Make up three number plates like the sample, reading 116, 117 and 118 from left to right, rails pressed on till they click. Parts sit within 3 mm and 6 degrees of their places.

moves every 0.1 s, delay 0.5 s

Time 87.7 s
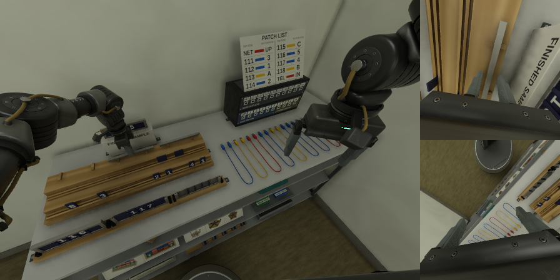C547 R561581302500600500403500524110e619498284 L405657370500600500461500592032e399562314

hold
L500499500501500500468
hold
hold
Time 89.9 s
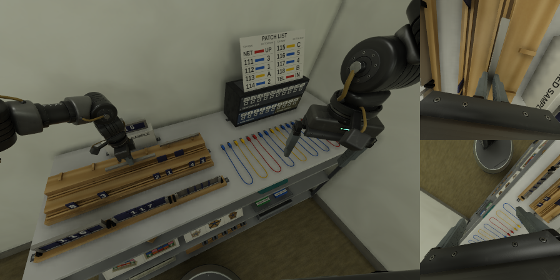C547 R561582302500600500403500524110e620499284 L415654347500600501461499592012e380557304

L520503455
L517508462
L513512471
L507513484
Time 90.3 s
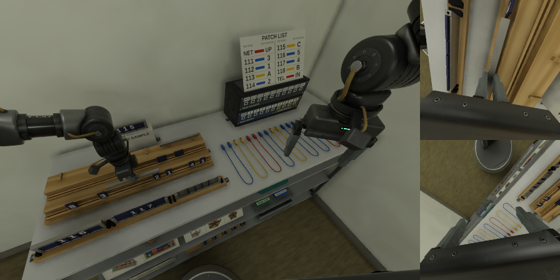C547 R561582302500600500403500524110e619499284 L423654327500600501461499592012e375557301

L502512495
L499509499
L499504500e502500501
L500501500
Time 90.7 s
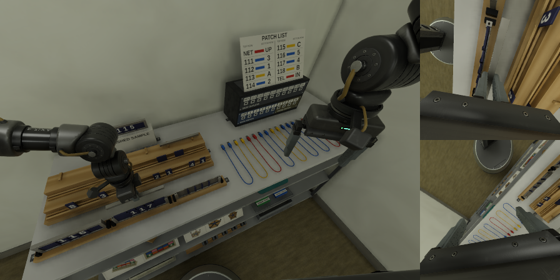C547 R561582302500600500403500524110e619499284 L431656310500600500461500592012e377562302

hold
hold
hold
L499502501
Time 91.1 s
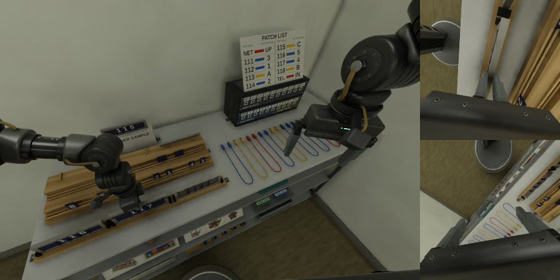C547 R561582302500600500403500524110e620499284 L432661307500600500461500592012e378565302

L499504501
L500505500
L500506500
L500507500
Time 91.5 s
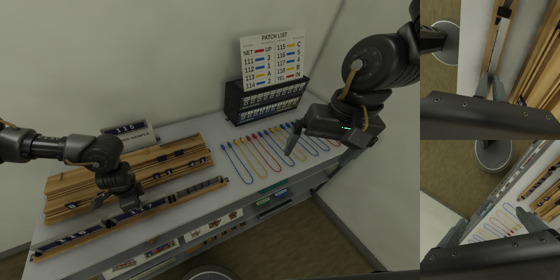C547 R561581302500600500403500524110e619498284 L432660307500600500461500592012e378564302

L500507500
L500505500
hold
hold
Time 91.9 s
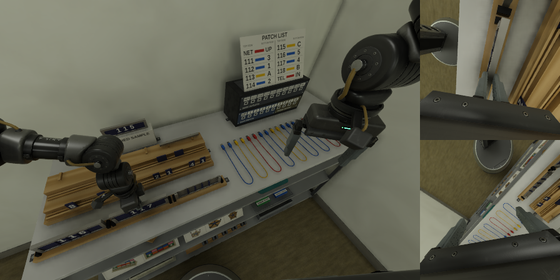C547 R561581302500600500403500524110e620498284 L432662307500600500461500592012e378566302

L500502500
L500500500
L500499500
hold
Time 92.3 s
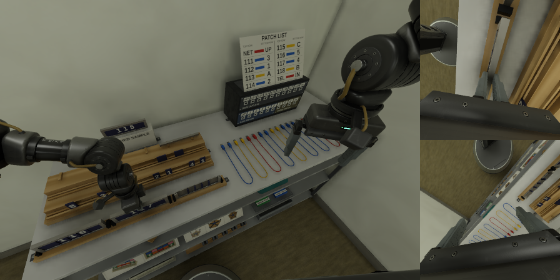C547 R561581303500600500403500524110e619499285 L432664308500600500461500592012e378566302

hold
L500500501
L500502501500500500520
hold
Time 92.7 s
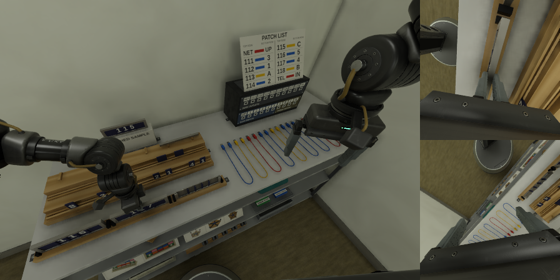C547 R561581302500600500403500524110e619498284 L432663307500600500461500592012e378566302

hold
hold
hold
hold
L500498499
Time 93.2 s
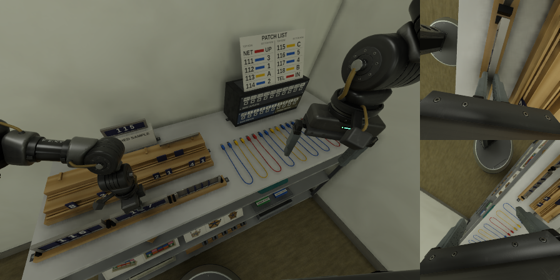C547 R561581303500600500403500524110e619498284 L432663307500600500461500592014e378566302

L500493499
L500487500
L500479500
L500473500
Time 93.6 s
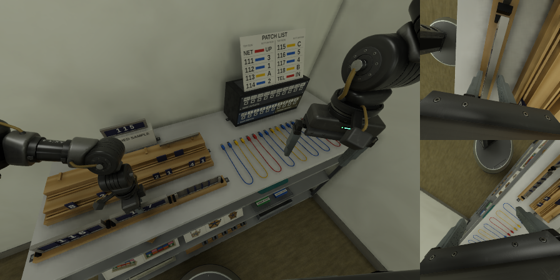C547 R561581302500600500403500524110e620498284 L432664307500600500461500592032e378567302

L500477500
L500486499
L500493499
hold
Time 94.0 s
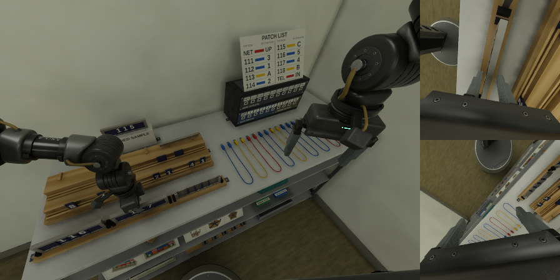C547 R561581302500600500403500524110e620498284 L432659307500600500461500592032e377563302

hold
hold
L500500500 B500500498
B502500489
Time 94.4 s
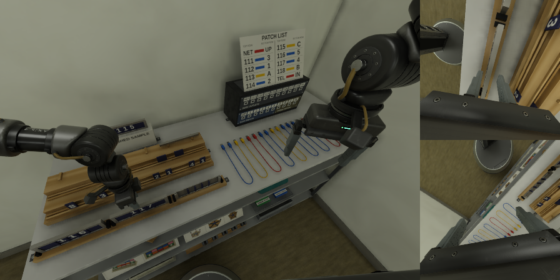C547 R561581302500600500403500524110e619498284 L432651307500600500461500592032e376558302

B506500471
L502500501 B510500455
R503501502 B512499448
B511500449
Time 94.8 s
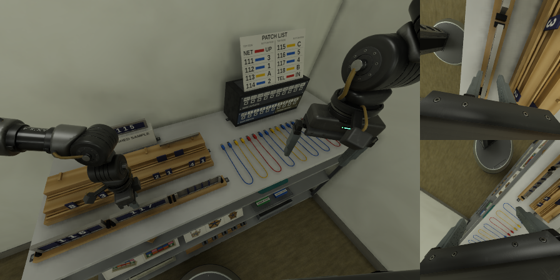C547 R561581302500600500403500524110e620498284 L432651307500600500461500592032e377558302

B509500459
R499499497 B505500477
hold
R496498498 L496500498
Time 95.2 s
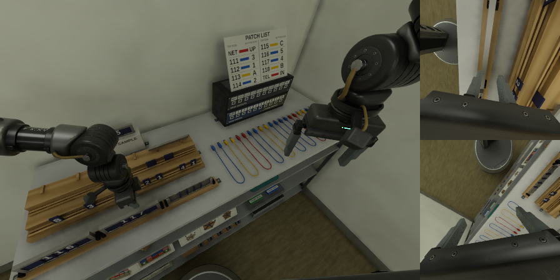C547 R561581302500600500403500524110e620498284 L432651307500600500461500592032e377558302

hold
hold
L502500501
R502501500
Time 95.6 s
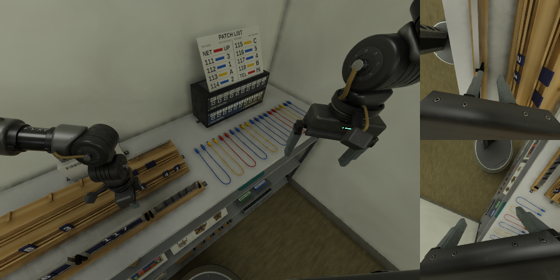C547 R561581302500600500403499524110e619498283 L432651307500600500461500592032e376558302

hold
hold
hold
hold
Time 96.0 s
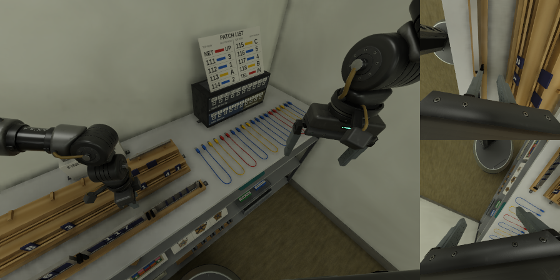C547 R561581302500600500403500524110e620498284 L432652307500600500461500592032e377558301

L497500508500498500490
L492500518500496500500
L485500531500495500500
L478500543500495500500
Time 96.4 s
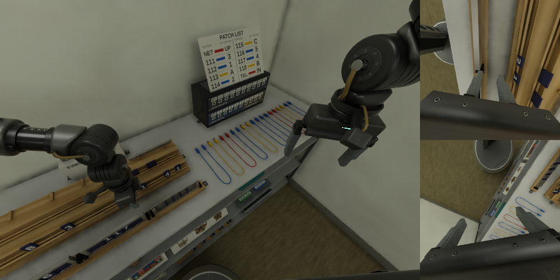C547 R561581302500600500403500524110e620498284 L432651307500600500461500592032e377558302

L475500550500494500500
L475500551500494500500e503496504
L478501548501494500500e507496505
L481503542501494501500
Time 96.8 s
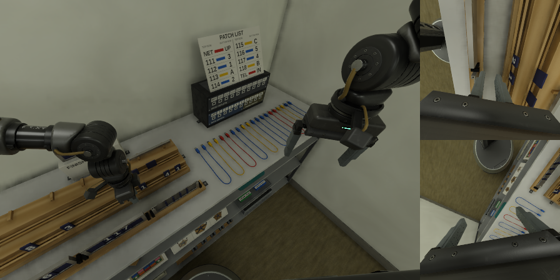C547 R560581302500600500403500524110e619498284 L428651314500600500457500590022e375558300

L486507528501494501500
L493510514501496500500
L497508505501497500500
hold
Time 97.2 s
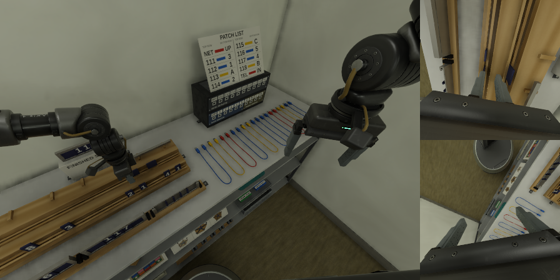C547 R561581302500600500403500524110e620498284 L418652335501600500449501586022e376556301

L500501500
hold
hold
hold
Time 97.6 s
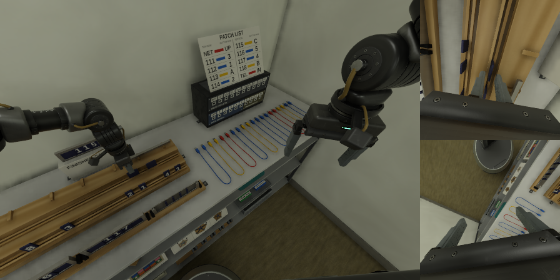C547 R561581302500600500403500524110e619498284 L414655344500600500444500583022e378559303

L500504500
L500508500
L500509500
L500508500
